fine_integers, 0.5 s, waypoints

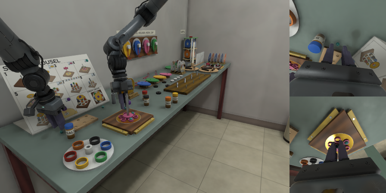R 261 -19 843, -23 13 -96, -49 -87 0, 12. L 397 235 824, 6 -20 -98, 97 26 0, 28. Base. Camera -257 527 1164, 55 -76 -35, -81 -58 -3
26076,-1881,84265,-29533,7694,3964,1161,39696,23464,82378,18050,23527,-1882,2761,0,0,0

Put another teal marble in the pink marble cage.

26031,-1939,82464,-29571,7705,3838,0,39636,23437,80018,18031,23539,-1871,2761,-6,7,-2
